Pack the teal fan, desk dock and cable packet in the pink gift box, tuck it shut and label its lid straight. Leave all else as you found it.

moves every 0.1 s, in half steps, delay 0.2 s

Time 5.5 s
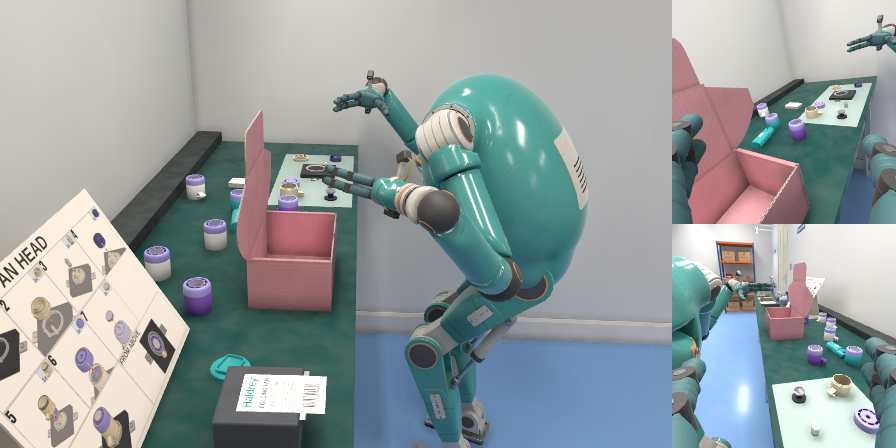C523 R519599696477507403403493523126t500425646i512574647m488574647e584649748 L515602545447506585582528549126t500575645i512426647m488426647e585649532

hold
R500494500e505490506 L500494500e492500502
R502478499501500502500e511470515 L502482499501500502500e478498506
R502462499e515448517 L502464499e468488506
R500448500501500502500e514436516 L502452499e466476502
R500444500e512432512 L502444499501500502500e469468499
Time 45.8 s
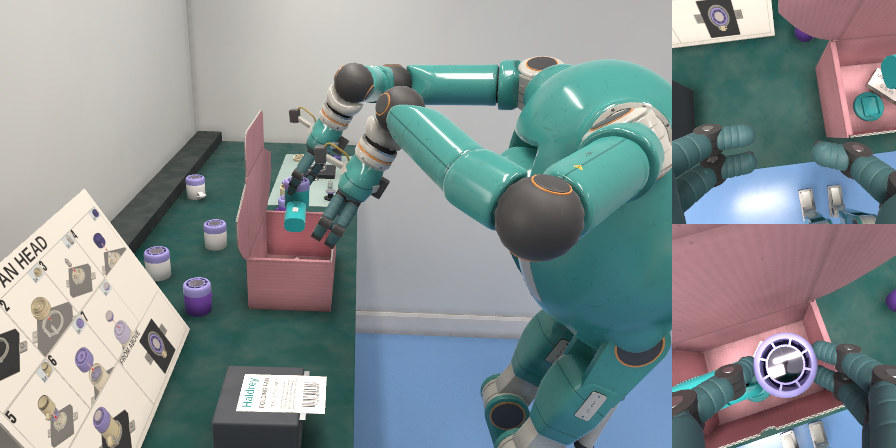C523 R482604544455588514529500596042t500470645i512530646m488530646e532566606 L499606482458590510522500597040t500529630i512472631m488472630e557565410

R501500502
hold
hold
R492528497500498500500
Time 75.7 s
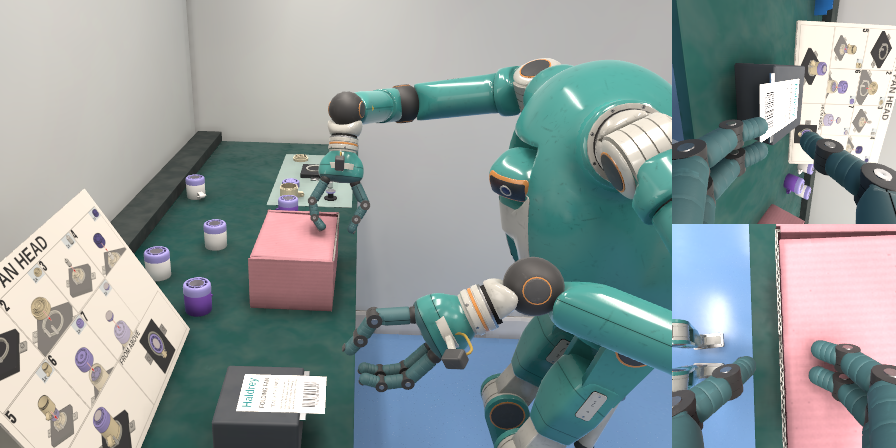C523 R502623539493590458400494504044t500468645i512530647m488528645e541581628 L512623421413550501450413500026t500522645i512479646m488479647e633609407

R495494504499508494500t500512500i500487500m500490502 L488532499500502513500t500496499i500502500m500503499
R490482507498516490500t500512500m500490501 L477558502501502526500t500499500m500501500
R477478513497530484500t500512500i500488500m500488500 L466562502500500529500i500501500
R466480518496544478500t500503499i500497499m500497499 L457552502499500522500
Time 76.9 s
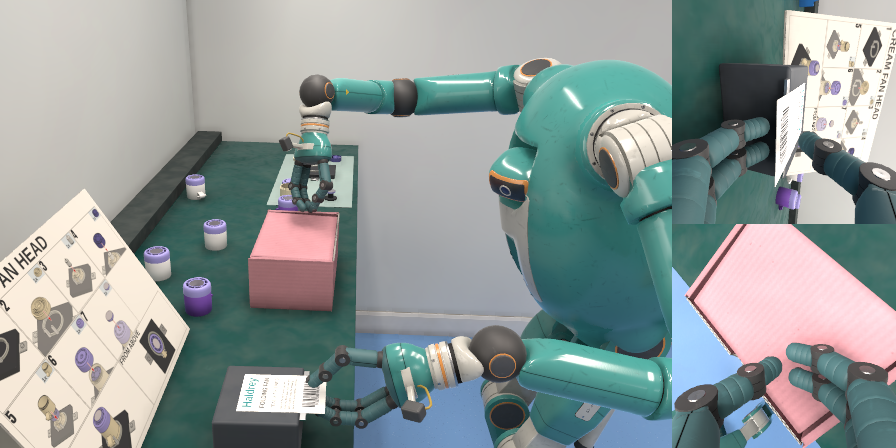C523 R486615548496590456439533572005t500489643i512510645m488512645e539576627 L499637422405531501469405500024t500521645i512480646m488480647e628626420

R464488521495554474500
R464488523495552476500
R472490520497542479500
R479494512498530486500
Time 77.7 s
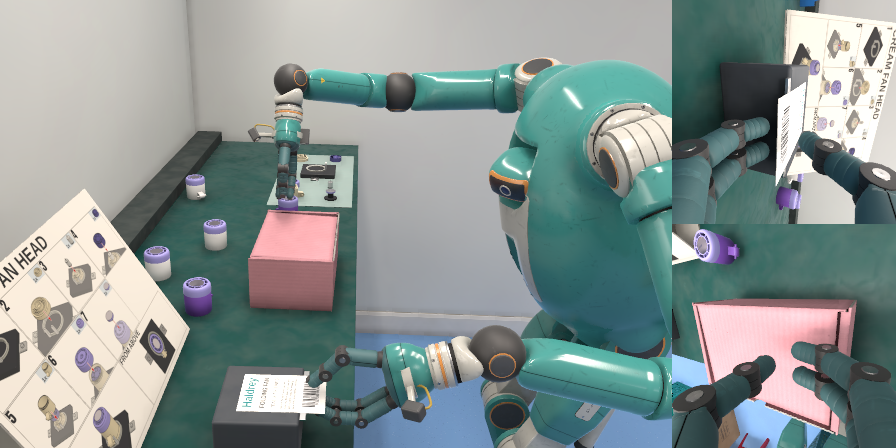C523 R474611555496588453502547588013t500484646i512514647m488514646e537573624 L499637422405531501469405500024t500521645i512480646m488480647e628626420

hold
hold
R502500499
hold
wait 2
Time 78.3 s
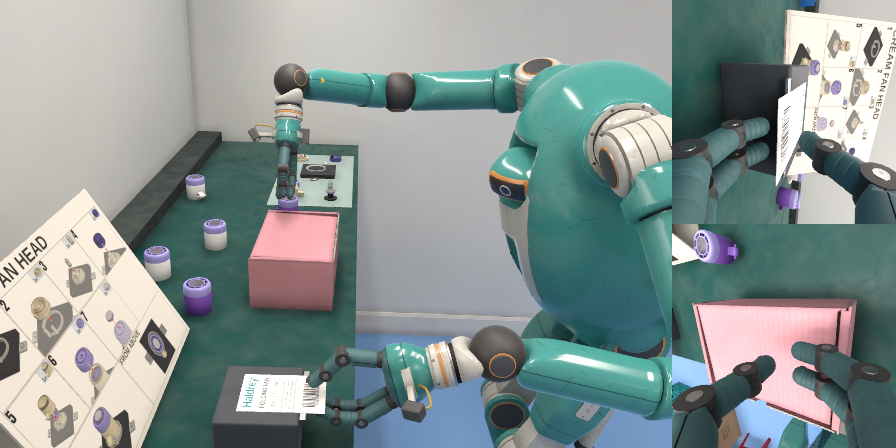C523 R474611555496588453502547588013t500484646i512514647m488514646e537573624 L499637422405531501469405500024t500521645i512480646m488480647e628626420

Lt500495500i500504500m500505500
hold
Lt500495500m500506500
Lt500495500i500504500m500506500
Lt500495500i500504500m500506500
Lt500495500m500506500
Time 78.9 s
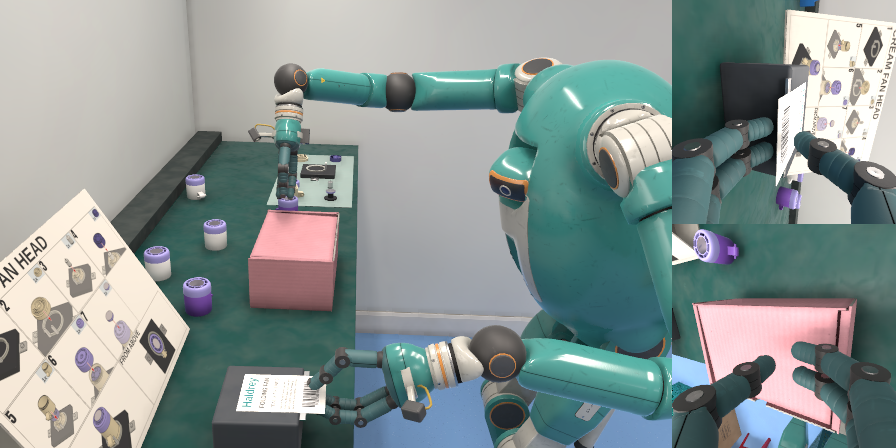C523 R474611555496588453502547588013t500484646i512514647m488514646e538573624 L499637422405531501469405500014t500516645i512484646m488485647e628626420

Lt500495500i500504500m500506499
Lt500495500i500504500m500506499
Lt500495500i500504500m500505500
Lt500498500i500504500
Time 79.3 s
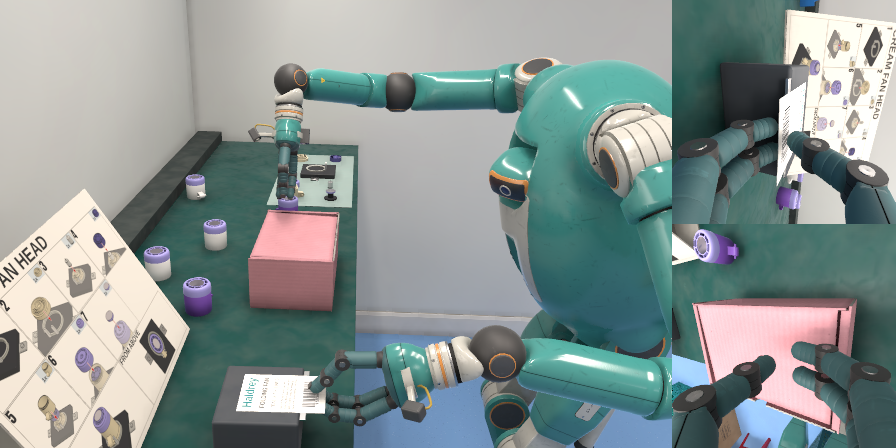C523 R474611555496588453502547588013t500484646i512514647m488514646e538573624 L499637422405531501469405500003t500510645i512488646m488492647e628626420

Lt500501500i500504500m500499500
Li500504500m500500499
Lt500499499i500502500m500502499
Lt500494498i500501499m500506498
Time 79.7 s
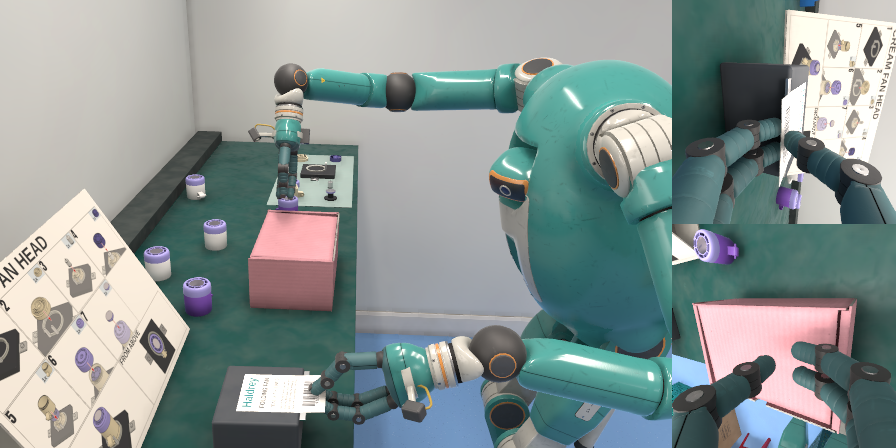C523 R474611555496588453502547588013t500484646i512514647m488514646e538573624 L500637422405531501469405500000t500509646i512492646m488493647e628626420

Lt500490496i500504498m500509497
Lt500487495i500506497m500510496
L506490499
L520472500500500496500t500489495
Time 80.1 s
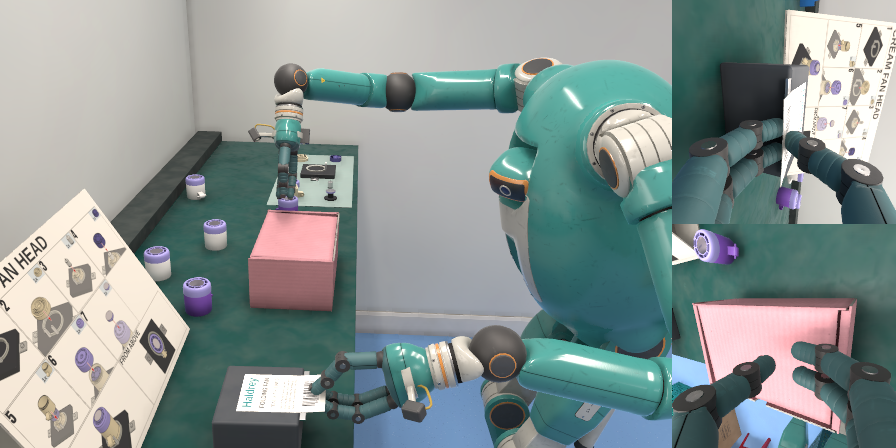C523 R474611555496588453502547588013t500484646i512514647m488514646e538573624 L500637422405531501469405501000t500508645i512493646m488494647e628626420

L533458500501500493500t500490495
L536452501501500493500i500507497
L532448507499500494500
L529442520500500491500e507478481
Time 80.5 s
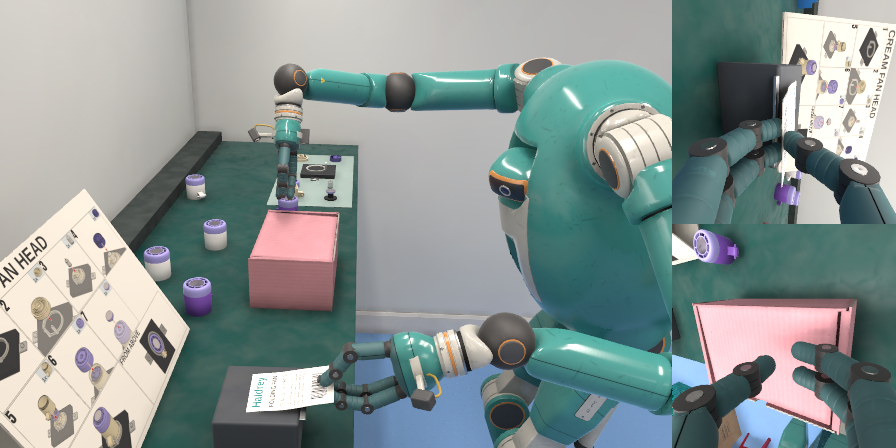C523 R474611555496588453502547588013t500484646i512514647m488514646e538573624 L504630422406534501466406500000t500507645i512493646m488495647e632622417

L517440547500500487500e477486480
L496440581499500483500e428502483
L480446604500500480500e381508486
L473446614500500480500e352500489
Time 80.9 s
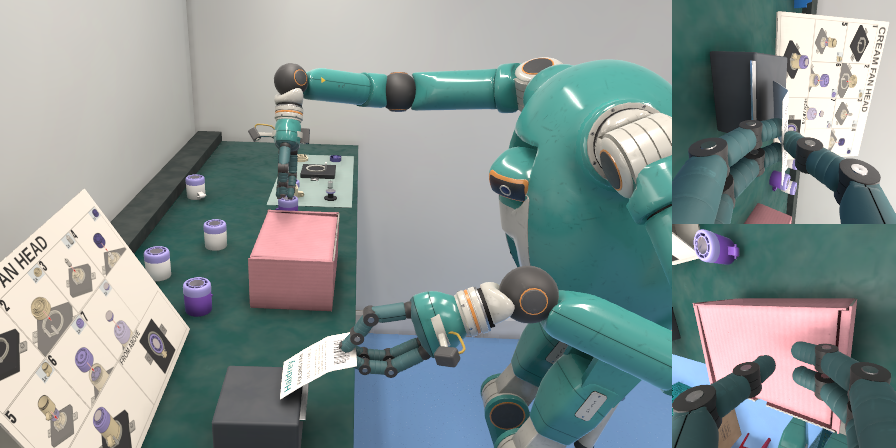C523 R474611555496588453502547588013t500484646i512514647m488514646e538573624 L509618429409542501458409500000t500507645i512493646m488495647e626620414

L473450614500498480500e331486496
L473452614500498480500e317474514
L472456616502500479500e315450524
L472460621502502479500e321426532
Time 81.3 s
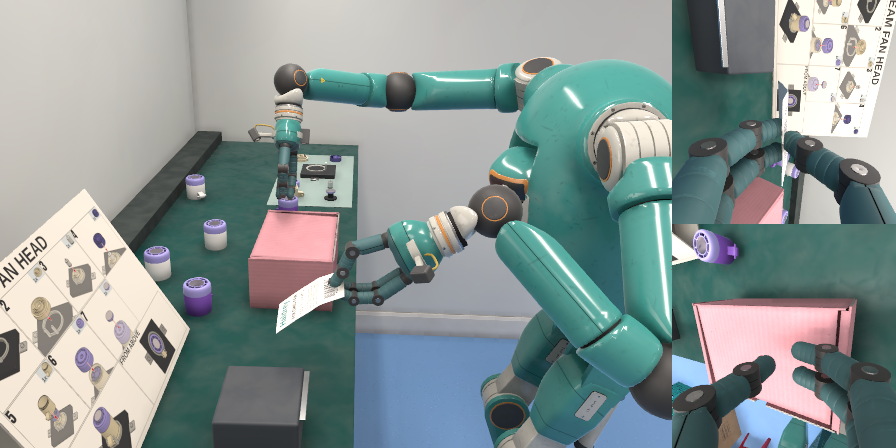C523 R474611555496588453502547588013t500484646i512514647m488514646e538573624 L503607454416554501446416501000t500507645i512493646m488495647e591618414

L470466622500502480500e336406540
L469474624500502480500e355398554
L469480624502502481500e375398564
L468490627502502481500e392404576
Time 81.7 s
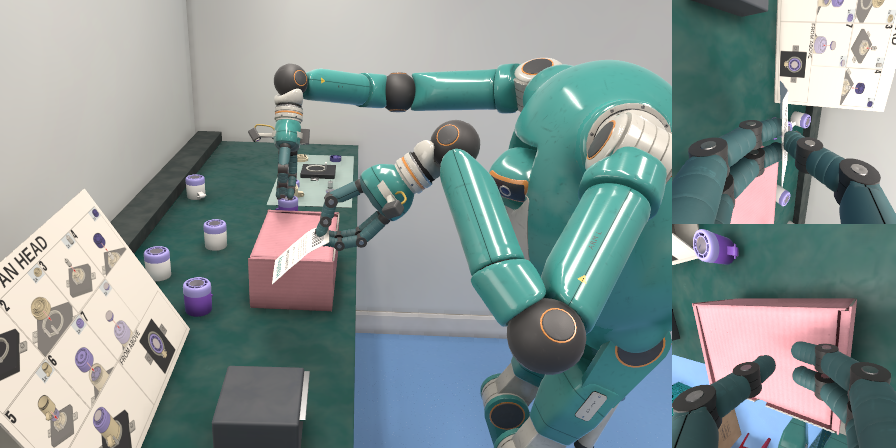C523 R474611555496588453502547588013t500484646i512514647m488514646e538573624 L497599480425566502434425503000t500507645i512493646m488495647e556599422

L468494627502502481500e407406585
L469492629502502481500e423402591
L469494629502504481500e438402595
L470494626501504482500e452416601
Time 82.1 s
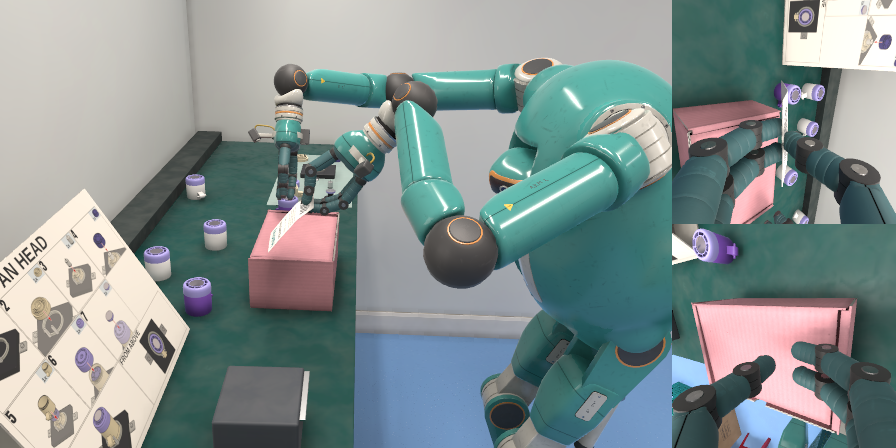C523 R474611555496588453502547588013t500484646i512514647m488514646e537573624 L491598507435576502424435503000t500507645i512493646m488495647e535579440

L473494609501502484500e466450599
L479494584501502488500e480478582
L489500552501502493500
L495500522
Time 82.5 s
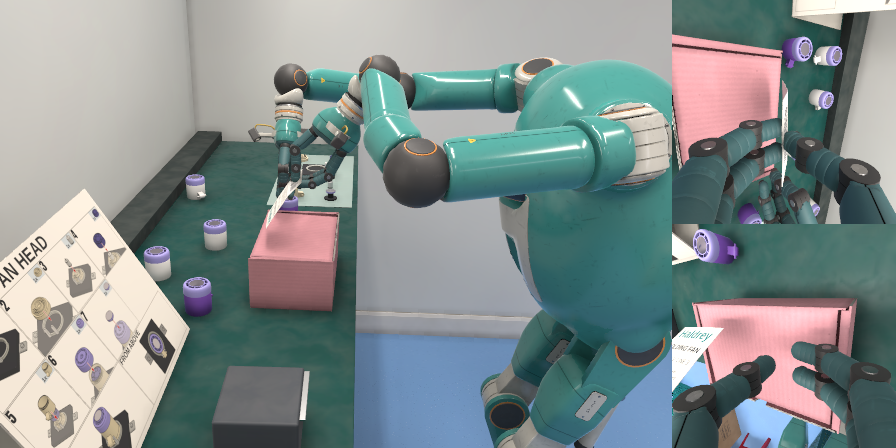C523 R474611555496588453502547588013t500484646i512514647m488514646e537573624 L485597532445584501416445504000t500507645i512493646m488495647e527566461

hold
hold
Lm500510495
L503508501500502500500
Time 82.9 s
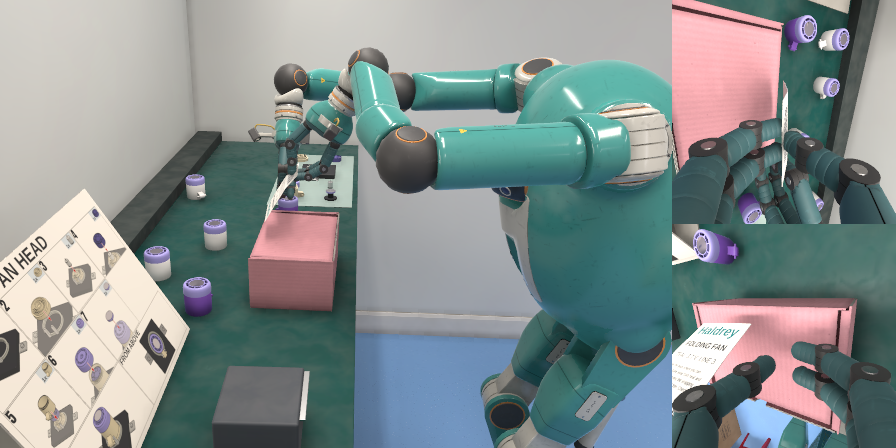C523 R474611555496588453502547588013t500484646i512514647m488514646e537573624 L484597537447585502415447504000t500507645i512493646m488495647e527566463

L506526499500506500500
L508540498498508501500
L508544498498508501500
L511542499497506499500
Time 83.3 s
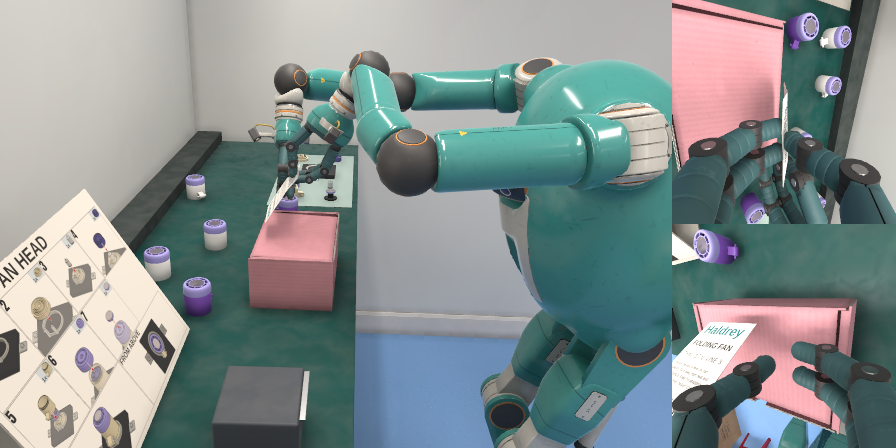C523 R474611555496588453502547588013t500484646i512514647m488514646e538573624 L485601537447585503415447506000t500507645i512493646m488495646e527569462

L514540498497504499500
L520540500
L522540499
R499504483 L523538498
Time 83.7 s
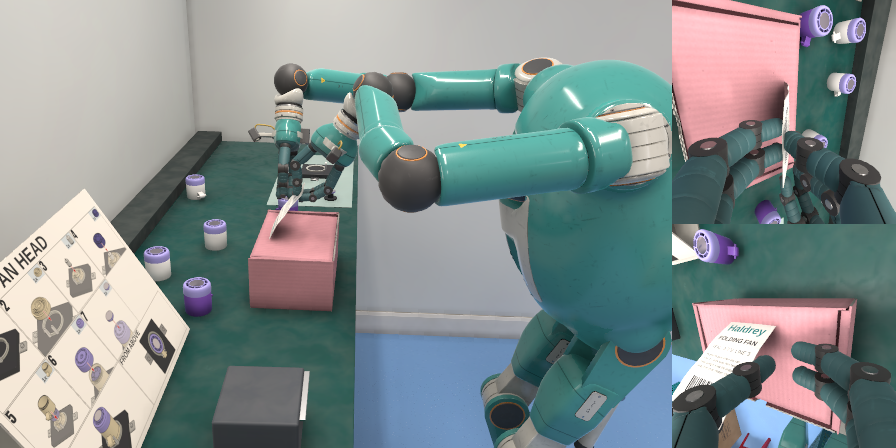C523 R474611555496588453502547588013t500484646i512514647m488514646e538573624 L488609536447585504416447511000t500507645i512493646m488495646e528574460

R497510455 L523538498
R496518425 L521536497
R496522405 L519536498
R497528413 L514528498
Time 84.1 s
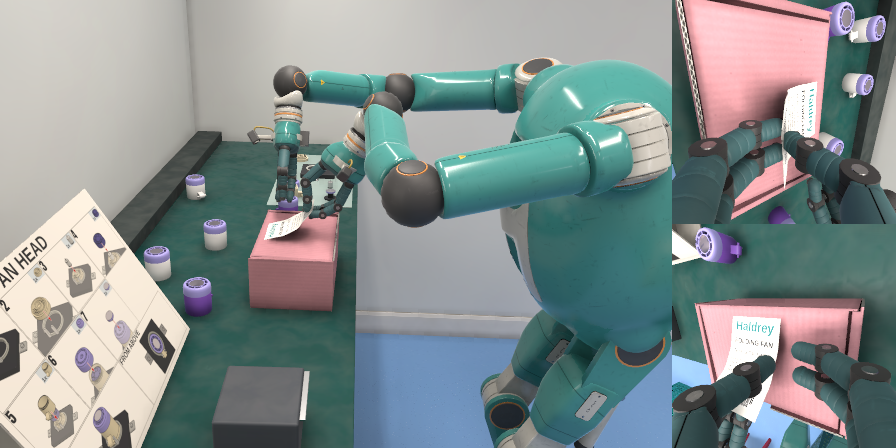C523 R474613549496588453502547588013t500484646i512514647m488514646e535574618 L493618536447585504416447511000t500507645i512493646m488495646e529579459

R497532442 L506514499
R498534472
R498530492
R500520500
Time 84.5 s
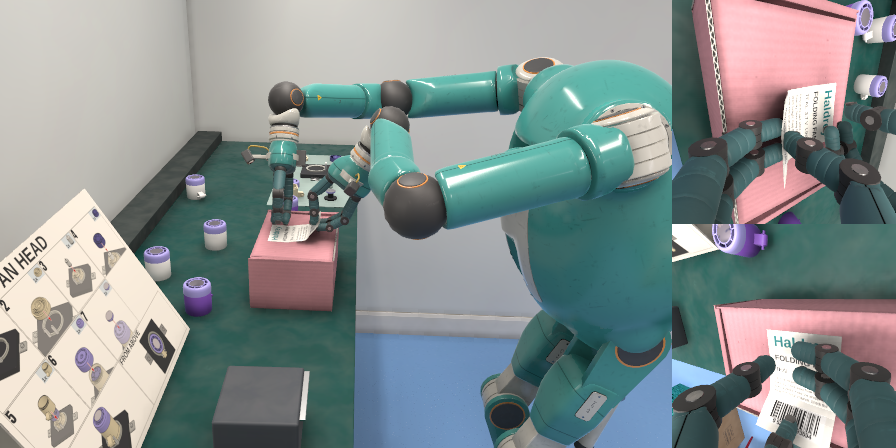C523 R473619533496588453502547588013t500484646i512514647m488514646e533576607 L495622535447585504416447511000t500507645i512493646m488495646e530581458

R501510502
hold
Ri500503501
Ri500504502m500503502
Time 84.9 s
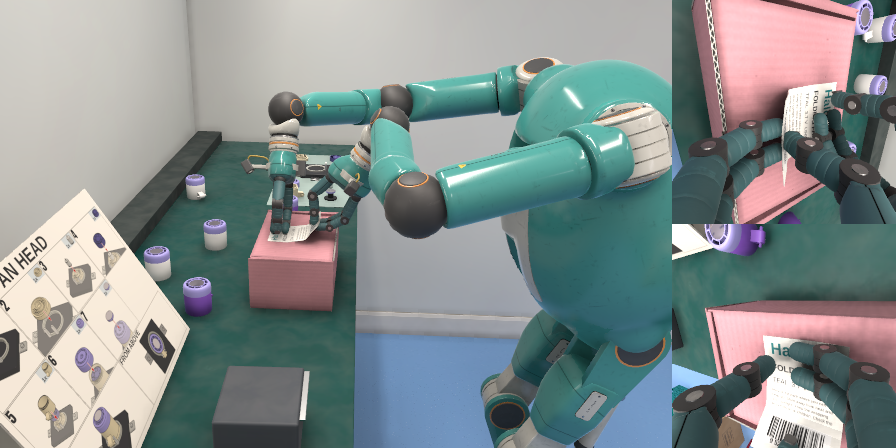C523 R473622533496588453502547588011t500484646i512512646m488512646e533577608 L495622536447585504416447511000t500507645i512493646m488495646e530581458

Ri500505502m500504502 Lt500495498i500504498m500505498
Lt500501500i500501500m500501500
Ri500506502m500505502 Lt500502500i500498500m500498500
Lt500503500i500497500m500497500
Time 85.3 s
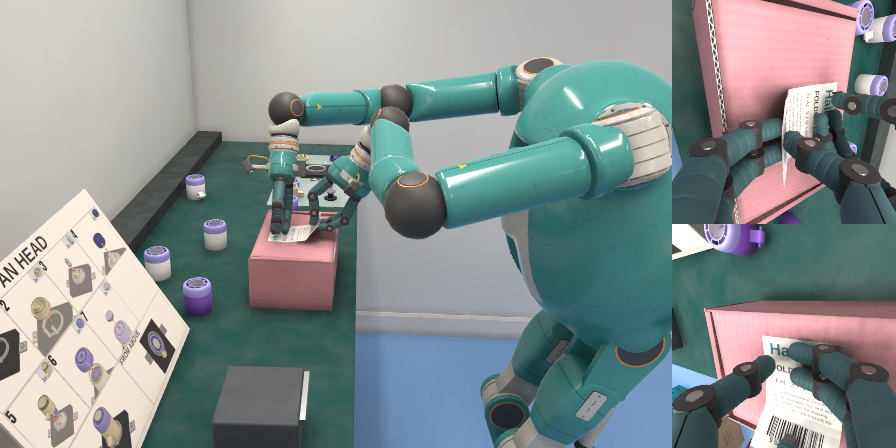C523 R473622533496588453502547588011t500484646i512512646m488512646e533577608 L495622536447585504416447511000t500507645i512493646m488495647e530581458

Ri500507502 Lt500503500i500496500m500495500
Rm500506502 Lt500508500i500492500m500490500
Ri500508503 Lt500510500i500490500m500486500
R500508500m500506502 Lm500486500
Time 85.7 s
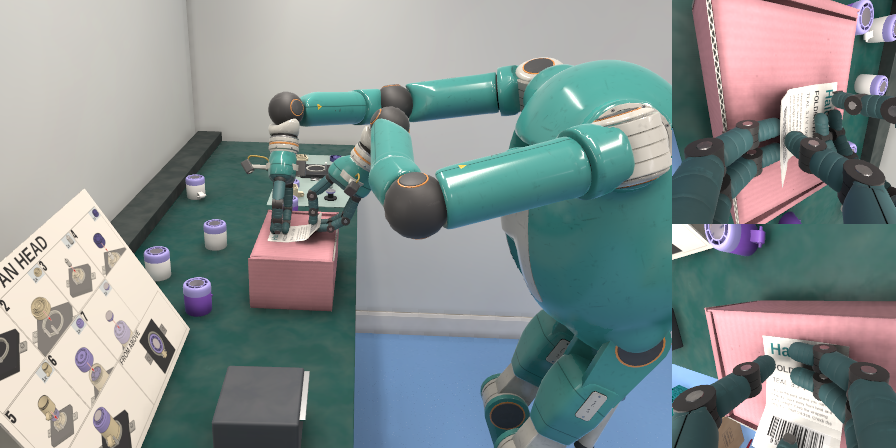C523 R473622533496588453502547588011t500484646i512512646m488513646e533577608 L495622536447585504416447511003t500510645i512489646m488492646e530581458

Ri500508503m500506502 Li500495500m500488500
Ri500508503 Lt500502500
Ri500509503m500507503 L503500501i500499500m500493500
Lm500494500
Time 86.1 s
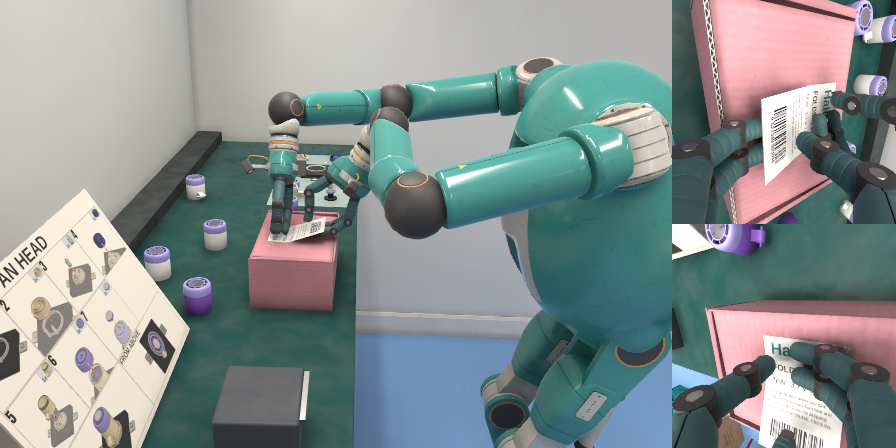C523 R473622533496588453502547588012t500484646i512513646m488513646e533577608 L495622536447585504416447510022t500519645i512480646m488480646e530581458

Ri500509503 L503502501
Ri500509503m500507502 L503502501m500501500
Lm500505500
Ri500509503 Lm500506500
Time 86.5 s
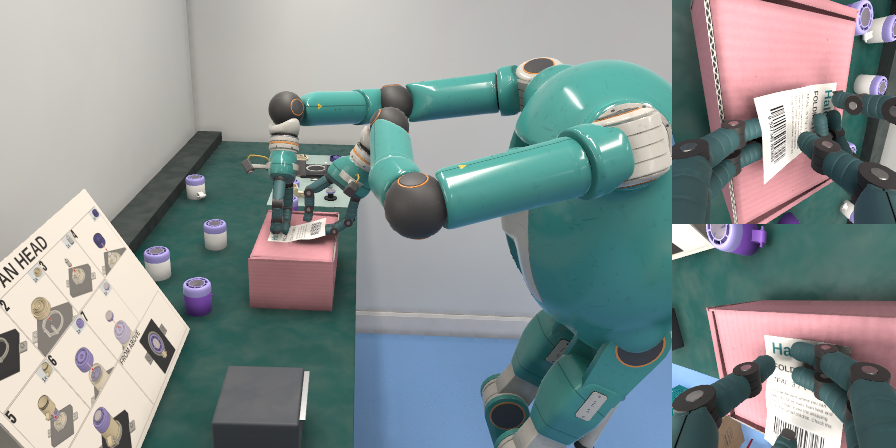C523 R473621532496588453502547588012t500484646i512514646m488514647e533577607 L495623536447585504416447511025t500520645i512480646m488475646e530581458

Rm500507502 L500500500
Li500498500
Ri500510503
Rm500507502
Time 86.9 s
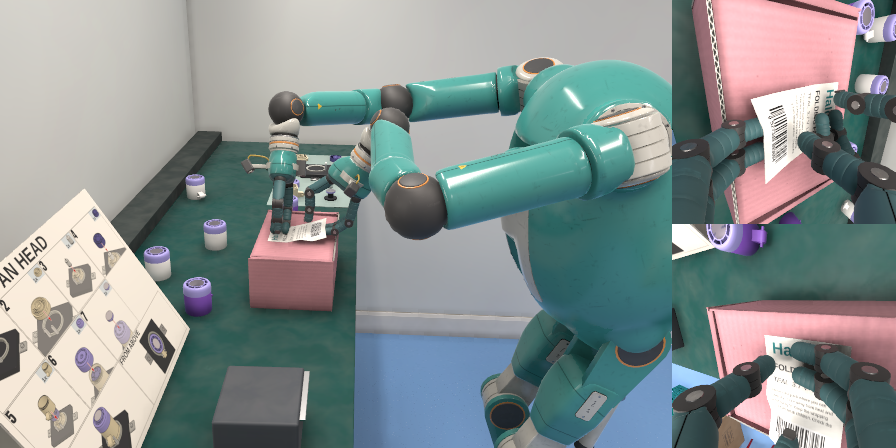C523 R473621532496588453502547588013t500484646i512514646m488514647e533577607 L495623536447585504416447511023t500520645i512480646m488480646e530581458

hold
Rm500507502 L511498499t500509500i500490500m500491500
L531494497t500518500i500483500m500483500
L547490492t500518500m500482500e499488489
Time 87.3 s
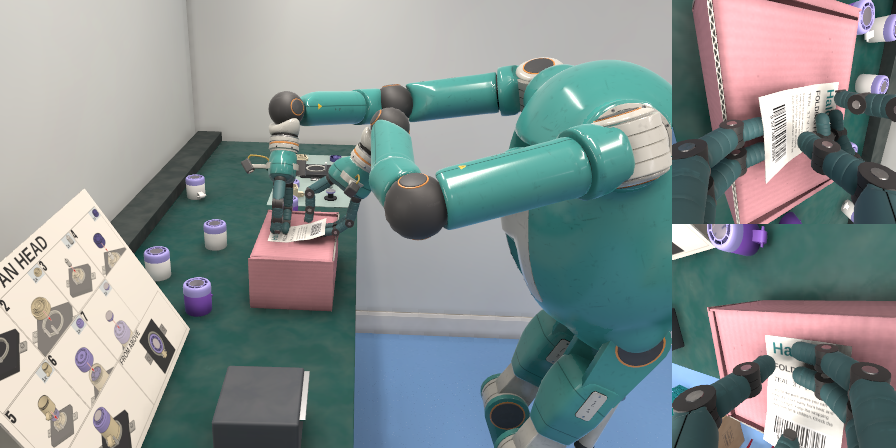C523 R473621532496588453502547588013t500484646i512514646m488514647e533577607 L496623536447585504416447511023t500520645i512478646m488481646e530581458

L555486486m500488500e497470484
R505510502501500502500 L552480465500500500500i500496500e501470464
R519508502 L542472432e510460431
R534508502502500504500 L532466408e523446406
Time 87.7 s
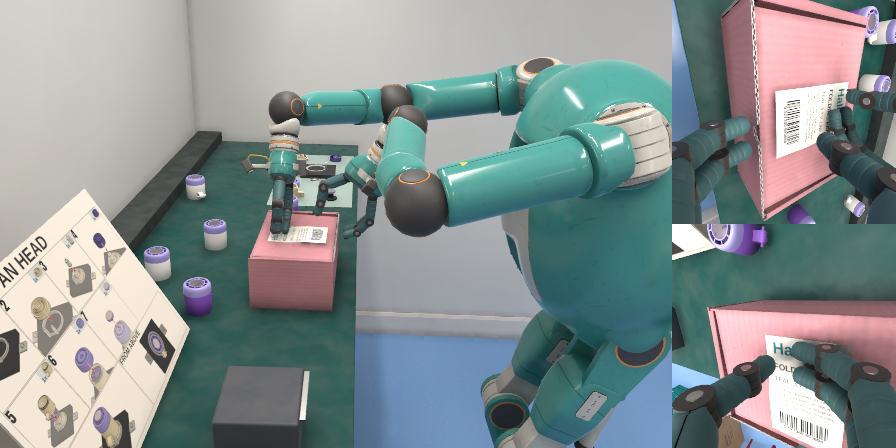C523 R473621532496588453502547588013t500484646i512514647m488515647e533577608 L506620533447585504416447511058t500538646i512463647m488463646e530577454

R539508499502500504500 L528462399e536448396
R539510499502500504500 L528462399e547460397
R539512499501500502500 L525466402e555464400
R540512501501500502500i500505502 L521470417
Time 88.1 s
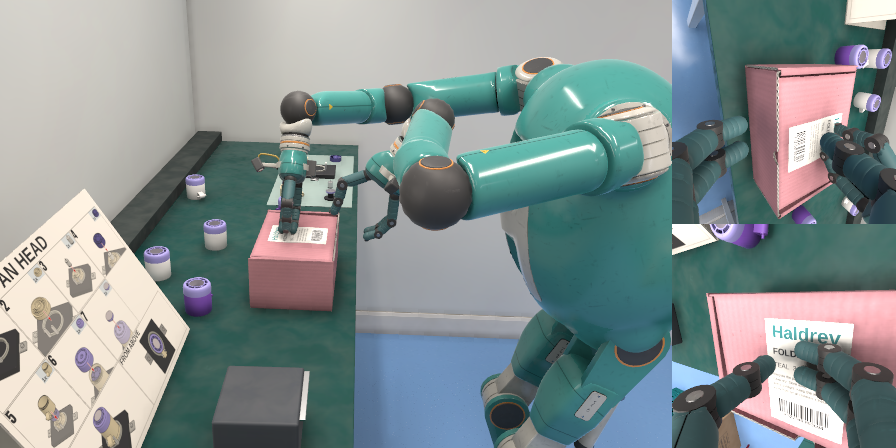C523 R479621532492588453500547588015t500484646i512517648m488516647e535579614 L513612513447585505416447511059t500539646i512462647m488463646e537567433

R542510500501500502500i500505501m500504501 L515478438e546488437
R540510501i500504501 L508486461e530510464
R538510500500500500500m500503501 L503494483e511512486
R529510500i500503501
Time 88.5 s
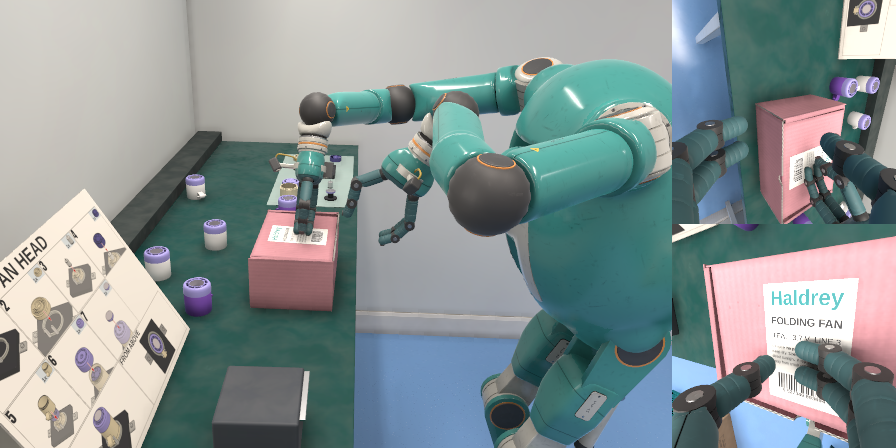C523 R487621532489588454499547588015t500484646i512517648m488516647e537580620 L517606497447585505416447510059t500539646i512462647m488463646e547564419

R516508501500500500500
R505508502i500502501
Rm500503502
Ri500501501
